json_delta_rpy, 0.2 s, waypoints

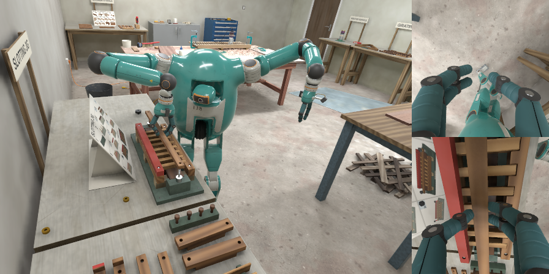R 341 -218 157, 4 -11 -99, -33 94 -12, 19, tips 0 -18 145, 12 18 146, -12 18 146. L 259 469 213, 0 0 -100, 76 -65 0, 25, tips 0 22 146, 12 -21 147, -12 -21 146. Base. Camera 1322 -159 721, -85 12 -51, 10 99 8

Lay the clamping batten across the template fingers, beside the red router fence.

{"right": {"position": {"x": 0.9, "y": -0.3, "z": -2.0}, "rotation": {"roll": 0.6, "pitch": 0.0, "yaw": -0.5}, "grip": 0.04, "thumb": {"thumb_x": 0.0, "thumb_y": 17.1, "thumb_z": -7.0}, "index": {"index_x": 0.0, "index_y": -15.8, "index_z": -6.5}, "middle": {"middle_x": 0.0, "middle_y": -13.7, "middle_z": -4.7}}, "left": {"position": {"x": -0.1, "y": 0.1, "z": 0.1}, "thumb": {"thumb_x": 0.0, "thumb_y": -0.1, "thumb_z": -0.4}, "index": {"index_x": 0.0, "index_y": 0.1, "index_z": 0.1}, "middle": {"middle_x": 0.0, "middle_y": 0.5, "middle_z": -0.1}}, "base": {"forward": 0.1, "left": 0.2, "turn_left": 0.0}}
